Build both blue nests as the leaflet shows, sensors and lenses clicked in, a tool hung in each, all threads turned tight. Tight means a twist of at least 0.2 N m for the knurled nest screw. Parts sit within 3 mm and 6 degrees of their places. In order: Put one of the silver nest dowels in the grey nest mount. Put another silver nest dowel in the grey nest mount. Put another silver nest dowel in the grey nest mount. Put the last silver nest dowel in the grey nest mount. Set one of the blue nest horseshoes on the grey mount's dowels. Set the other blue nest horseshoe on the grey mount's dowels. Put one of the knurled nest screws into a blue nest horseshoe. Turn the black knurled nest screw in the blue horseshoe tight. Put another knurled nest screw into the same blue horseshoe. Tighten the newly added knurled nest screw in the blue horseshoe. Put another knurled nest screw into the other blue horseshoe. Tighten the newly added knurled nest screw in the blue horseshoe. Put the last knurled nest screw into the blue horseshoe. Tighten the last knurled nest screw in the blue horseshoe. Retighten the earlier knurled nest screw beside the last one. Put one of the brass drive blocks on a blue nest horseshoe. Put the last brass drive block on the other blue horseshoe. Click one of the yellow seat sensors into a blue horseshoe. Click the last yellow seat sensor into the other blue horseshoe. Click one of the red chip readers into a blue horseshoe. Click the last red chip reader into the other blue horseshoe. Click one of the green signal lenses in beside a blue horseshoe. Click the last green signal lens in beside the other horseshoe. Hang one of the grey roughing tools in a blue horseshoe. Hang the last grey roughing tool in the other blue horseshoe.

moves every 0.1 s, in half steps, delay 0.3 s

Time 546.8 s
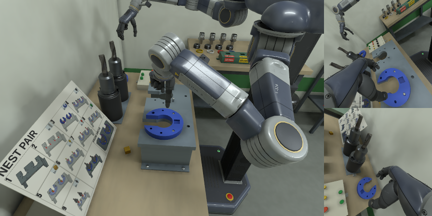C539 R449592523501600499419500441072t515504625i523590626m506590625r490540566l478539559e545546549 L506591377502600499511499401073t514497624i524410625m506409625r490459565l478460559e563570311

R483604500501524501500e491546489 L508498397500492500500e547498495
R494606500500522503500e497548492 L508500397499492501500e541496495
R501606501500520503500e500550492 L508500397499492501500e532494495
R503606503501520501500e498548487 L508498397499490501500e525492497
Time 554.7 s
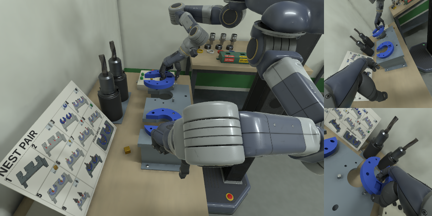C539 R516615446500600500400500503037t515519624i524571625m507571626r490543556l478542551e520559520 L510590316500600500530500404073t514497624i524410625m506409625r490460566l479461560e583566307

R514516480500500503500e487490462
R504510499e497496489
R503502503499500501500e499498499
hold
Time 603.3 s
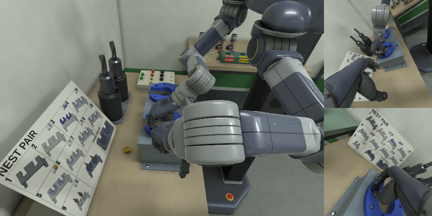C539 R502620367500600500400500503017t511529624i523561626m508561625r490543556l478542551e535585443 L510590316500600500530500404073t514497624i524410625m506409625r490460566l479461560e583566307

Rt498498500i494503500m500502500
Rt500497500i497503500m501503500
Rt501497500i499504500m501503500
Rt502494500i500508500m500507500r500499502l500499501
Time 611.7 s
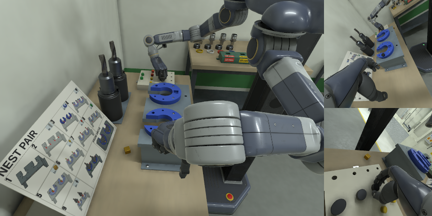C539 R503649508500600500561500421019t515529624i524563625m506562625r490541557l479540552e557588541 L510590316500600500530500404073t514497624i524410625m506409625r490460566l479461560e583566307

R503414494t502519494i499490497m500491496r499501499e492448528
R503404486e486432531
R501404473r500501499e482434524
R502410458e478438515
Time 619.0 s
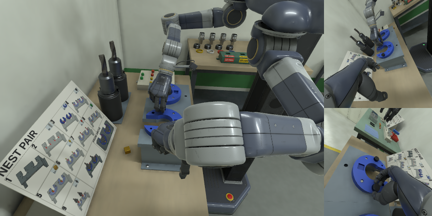C539 R504620399500600500461500408025t514526624i524565625m505565625r490543556l478541551e514564502 L510590316500600500530500404073t514497624i524410625m506409625r490460566l479461560e583566307

Rm501501500l500500503
Rm500501500r500500504l500500503
Rr500500502l500500502
R500498503r500500502
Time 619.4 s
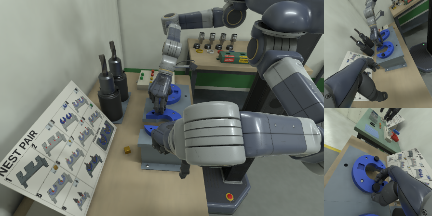C539 R504620399500600500461500408033t515523624i524571625m506571625r490541562l478540556e514564502 L511590316500600500530500404073t514497624i524410625m506409625r490460566l479461560e583566307

R494498506
R485498507r500500502l501500501
R474500495e496494490
R477500478e492494476
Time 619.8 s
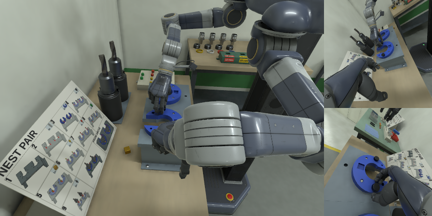C539 R503620400500600500461500408034t515522624i524571625m506571625r490541565l478540558e514564502 L510590316500600500530500404073t514497624i524410625m506409625r490460566l479461560e583566307

R519498469l500499501e492496470
R560498475e495500479
R570498511
R550498549t512508500
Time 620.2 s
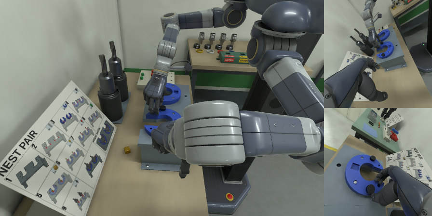C539 R500620396500600501461501408037t510520624i524571625m506571625r490541566l479539559e513563499 L510590316500600500530500404073t514497624i524410625m506409625r490460566l479461560e583566307

R490500560t504504500
R444500541t501501500e508490535
R435502498t499500500m499491498e493486487
R454504458m500492498e483492445
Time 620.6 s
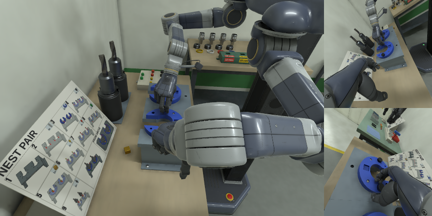C539 R508619402500600499462499407038t516522624i524571625m507580627r490541566l478539560e515564506 L511590316500600500530500405073t514497624i524410625m506409625r490460566l479461560e583566307

R515500445i499497500m500498500
R563496464m500500501
R571496510
R552496547t511507501i500501500m500501500e512504551
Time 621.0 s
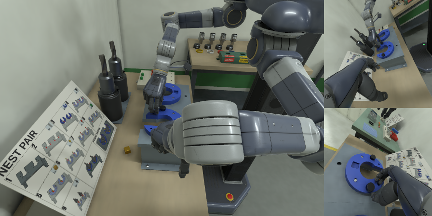C539 R500620397500600501461501408035t511521624i524571625m506570625r490541566l478539560e513563499 L510590316500600500529500404073t514497624i524410625m506409625r490460566l479461560e583566307

R490498560t503504500e514494558
R444500541t500501500e508490535
R433504497m498490498e494492486
R455502457i498494499m499492498e485498447
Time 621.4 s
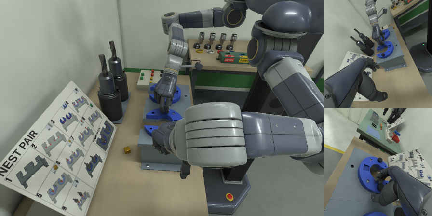C539 R508619402500600499462499407039t516522625i524571625m508580627r490541566l478539560e514563506 L511590316500600500530500405073t514497624i524410625m506409625r490460566l479461560e583566307

R516498446m500498500e486500445
R562498465m500501500e494504466
R569496509e503504511
R552496547t511507500e512504551
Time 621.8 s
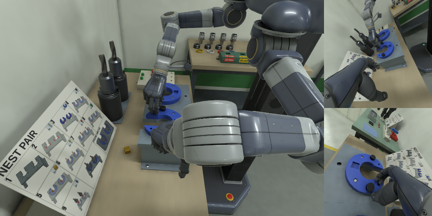C539 R499620397500600500461501408034t515522624i524572625m506570625r490541566l478539560e513562501 L510590316500600500530500404073t514497624i524410625m506409625r490460566l479461560e583566307

R490500560t504503500e514496558
R444502541t501501500e508490535
R432504498t499500500m499490498
R454502458m500492499
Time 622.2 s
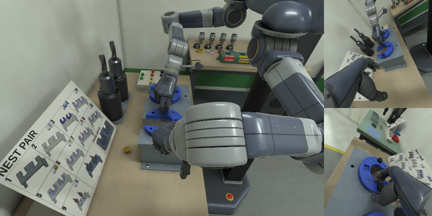C539 R508619402500600499462499407039t516522624i524571625m507580626r490541566l478539560e514562506 L511590316500600500530500405073t514497624i524410625m506409625r490460566l479461560e583566307

R515498445i499497500m500498500
R562498462m500501500e492500465
R571496510e502498510
R552496547t511508500m500501500e512504551
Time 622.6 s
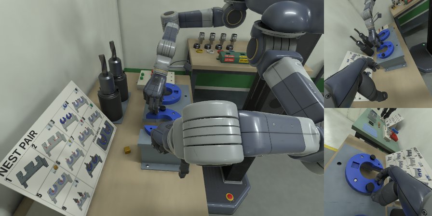C539 R500620397500600501461501408035t511521624i524571625m506570625r490541566l478539560e513562499 L510590316500600500529500404073t514497624i524410625m506409625r490460566l479461560e583566307

R488498558t504504500e514496558
R444500546t501501500e511494541
R447504532t499500500m499491498e505492521
Rm499491498 L499498504
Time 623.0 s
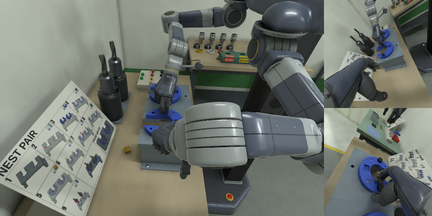C539 R508619402500600499462499407038t516523624i523571625m508579627r490541566l478539560e514562505 L511590316500600500530500405073t514497624i524410625m506409625r490460566l479461560e583566307

R497502511500500500500i498489499m500498500
Ri499490498
Ri500490498m500501500
R506498494m500501500
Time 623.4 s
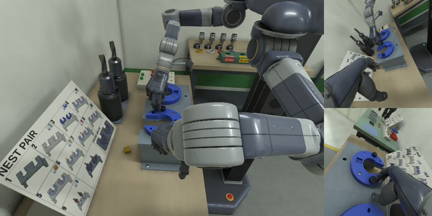C539 R501620405500600500461500408036t515523624i524577626m506570625r490541566l478539560e515561508 L510590316500600500530500404073t514497624i524410625m506409625r490460566l479461560e583566307

R494498466i500492499
R489498439
R522498440i500499500
R559498465i501504501e492498465
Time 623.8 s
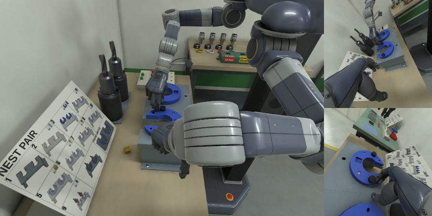C539 R500620405500600500461500408033t515523624i523570625m506571625r490541566l478539560e515561508 L510590316500600500530500404073t514497624i524410625m506409625r490460566l479461560e583566307

R567498512i501505501e502496510
R548498549t511509500
R490500560t504504500
R446500539t501501500i500501500
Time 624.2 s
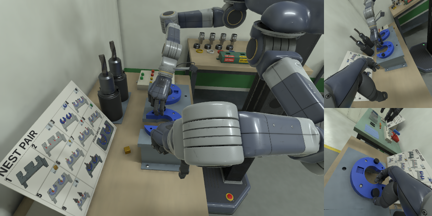C539 R507620397500600500462500408036t512519624i524569625m506571625r490541566l478539560e512561500 L510590316500600500530500404073t514497624i524410625m506409625r490460566l479461560e583566307

R435502498m499491498
R454502458t499499500m499492498e483490445
R515500445i499497500m500498500
R560498464m500500501
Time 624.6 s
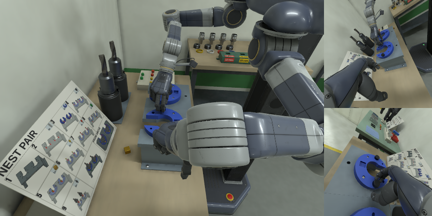C539 R501620402500600500462500407035t516523624i525574626m506572625r490541566l478539560e514561505 L511590316500600500530500405073t514497624i524410625m506409625r490460566l479461560e583566307

R571496510m500501501
R552496547t511508501m500501500e511498546
R490498560t504504500
R444500541t501501500
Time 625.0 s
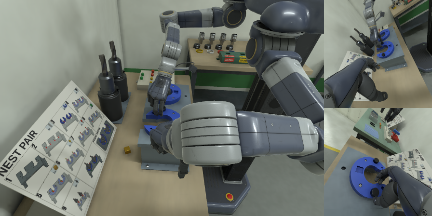C539 R507620397500600500462500407037t512519624i524571626m506571626r490541566l478539560e512561500 L510590316500600500529500404073t514497624i524410625m506409625r490460566l479461560e583566307

R432504498m498491498
R453504460t499499500m499491498
R515498445m500498500e485494441
R562496462
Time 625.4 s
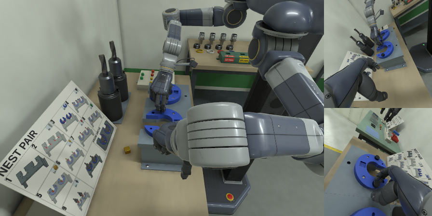C539 R500620402500600500462500408036t516523624i524574626m506573625r490541566l478539560e514560505 L511590316500600500530500405073t514497624i524410625m506409625r490460566l479461560e583566307

R571496510t504502500m500502501
R552496547t511508500m500501500
R490498560t504504500
R444500541t500501500e508488532
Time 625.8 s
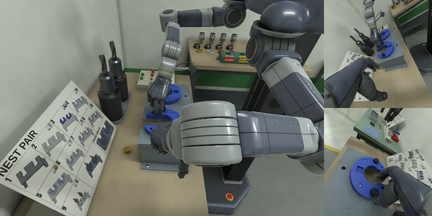C539 R507620397500600500462500407037t512519625i524571626m506571625r490541566l478539560e512560500 L510590316500600500529500404073t514497624i524410625m506409625r490460566l479461560e583566307

R432504498m499491498e494490486
R454504458m499491498e485496447
R515498445m500498500e485496441
R560496464m500500501
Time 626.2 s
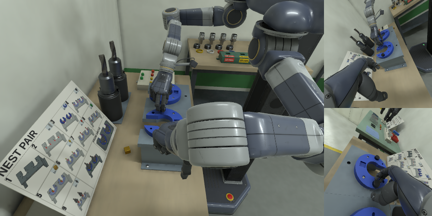C539 R500620402500600500462500407036t515523624i524574626m506572625r490541566l478539560e513559505 L511590316500600500530500405073t514497624i524410625m506409625r490460566l479461560e583566307

R569496509
R552496547t511508500m500501500
R490498560t504504500
R444500541t501501500e508488532
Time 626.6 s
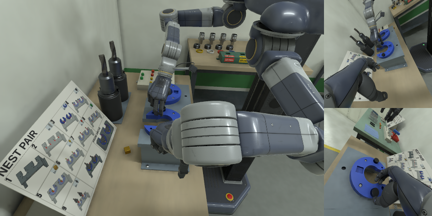C539 R506620396500600500462500408040t509516625i524571626m506571626r490541566l478539560e512559498 L510590316500600500529500404073t514497624i524410625m506409625r490460566l479461560e583566307

R432504498m498491498e494488486
R453504460t499499500m499491498e486498448
R515498445m500498499e486500439
R559496457
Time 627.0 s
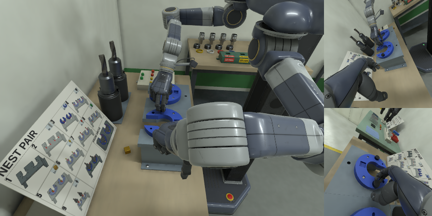C539 R500620402500600500462500407035t516523625i524574626m506572626r490541566l478539560e513558505 L511590316500600500530500405073t514497624i524410625m506409625r490460566l479461560e583566307

R556496476t504502500m500502501
R532496487t512509500m500501501
Rt507510499
Rt501503500
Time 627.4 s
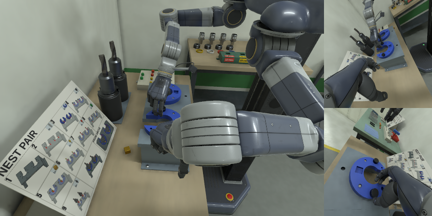C539 R505620395500600501462501408043t507513624i524571626m506570625r490541566l478539560e512558497 L510590316500600500529500404073t514497624i524410625m506409625r490460566l479461560e583566307

R500500503t499500500
hold
hold
R504500504t499499500
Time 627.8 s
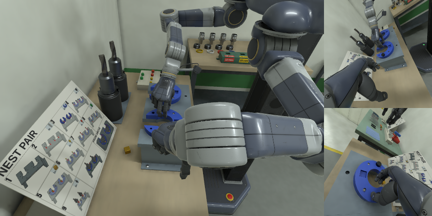C539 R507620393500600500462500408033t517524624i524571626m506571626r490541566l478539560e511559496 L511590316500600500530500404073t514497624i524410625m506409625r490460566l479461560e583566307

R503500503
hold
hold
hold
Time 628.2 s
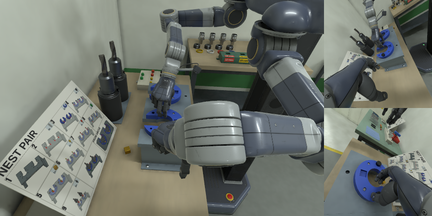C539 R507620393500600500462500408034t515523624i524571626m506571626r490541566l478539560e511559496 L511590316500600500530500404073t514497624i524410625m506409625r490460566l479461560e583566307

R518498536
R522498566e512496562
R486498564e514492558
R444500541e508490530
R436502497m499489497e494492483
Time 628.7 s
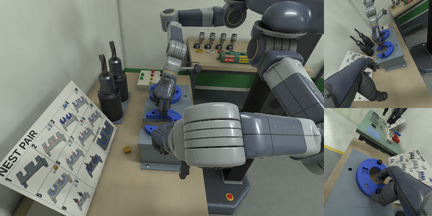C539 R509620400500600500462499408035t515522624i524571626m506573626r490541566l478539560e513559503 L510590316500600500530500404073t514497624i524410625m506409625r490460566l479461560e583566307

R454502458m499491498e485496447
R515500445m500499499
R560498464m500501500
R568498510
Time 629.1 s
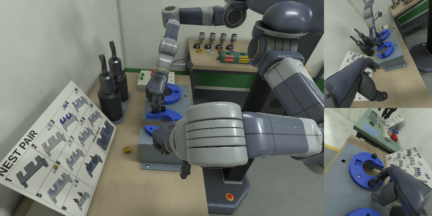C539 R499620401500600500462500408035t515522624i524572626m506571625r490541566l478539560e513557505 L511590316500600500530500404073t514497624i524410625m506409625r490460566l479461560e583566307

R549496547t509507500e511500546
R490498560e512488554
R444502541t501501500m500498500
R433504497t499500500m498490498
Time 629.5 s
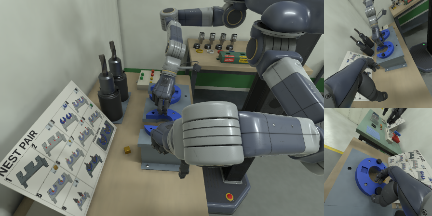C539 R508620399500600500462500408036t514521624i524571626m506571625r490541566l478539560e512558500 L510590316500600500530500404073t514497624i524410625m506409625r490460566l479461560e583566307

R453504460t499500500i498494499m499491498
R515498445i499497499m500498500e486500442
R562498462m500501500e492498462
R569496509e502498510
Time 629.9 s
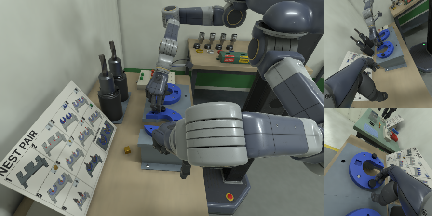C539 R499620401500600500462500408035t515522624i524572626m506571625r490541566l478539560e513557505 L511590316500600500530500404073t514497624i524410625m506409625r490460566l479461560e583566307

R550496549t511507500m500501500e511500546
R488498561t504504500e514496558
R444500541t501501500e509494534
R432504498m499490498e494490483
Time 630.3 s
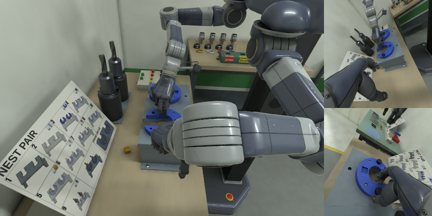C539 R509620398500600500462500408036t514521624i523571625m506571625r490541566l478539560e512557499 L511590316500600500530500404073t514497624i524410625m506409625r490460566l479461560e583566308

R448504461m499489498
R513500446m500498500
R560496464
R571496510
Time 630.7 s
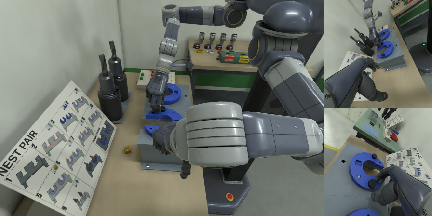C539 R499620399500600500462500408034t516523624i524572625m506570625r490541566l478539560e512556501 L510590316500600500530500404073t514497624i524410625m506409625r490460566l479461560e583566307

R553496549t511505500m500501500e511498546
R490498560t504503500m500501500e512486554
R444502541t500501500
R432504498m498490498
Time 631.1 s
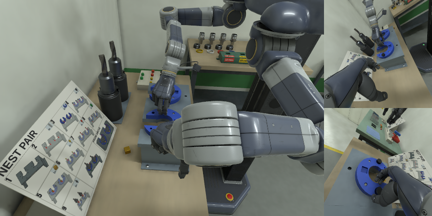C539 R509620400500600500462500408036t515522624i523571625m507573626r490541566l478539560e512556503 L511590316500600500530500404073t514497624i524410625m506409625r490460566l479461560e583566307

R448502461t499500500m499489498
R513500446m500498500
R562498462e492498462
R569496509m500502500e502496507
